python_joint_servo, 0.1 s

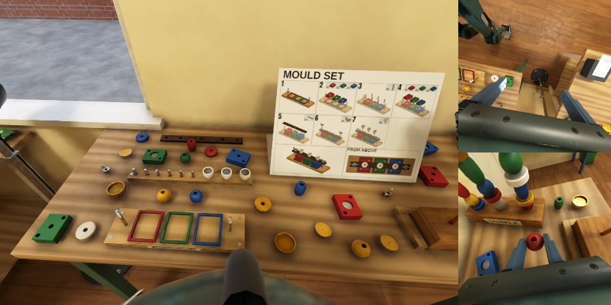R joints 85 61 -101 64 -129 79 100, 513 -639 97, 2 -69 -73, -100 -4 1, 35. L joints 116 10 72 106 62 95 59, 180 565 309, 0 0 -100, 0 100 0, 110. Torso joints 420. Base. Camera 111 4 501, 71 4 -70, 5 -100 0
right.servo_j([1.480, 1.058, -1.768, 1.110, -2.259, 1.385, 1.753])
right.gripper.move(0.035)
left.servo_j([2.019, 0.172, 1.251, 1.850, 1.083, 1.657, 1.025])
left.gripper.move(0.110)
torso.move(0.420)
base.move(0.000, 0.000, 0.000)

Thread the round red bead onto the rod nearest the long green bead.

right.servo_j([1.580, 1.239, -1.742, 1.365, -2.302, 1.397, 1.607])
right.gripper.move(0.029)
left.servo_j([2.020, 0.172, 1.250, 1.850, 1.082, 1.658, 1.025])
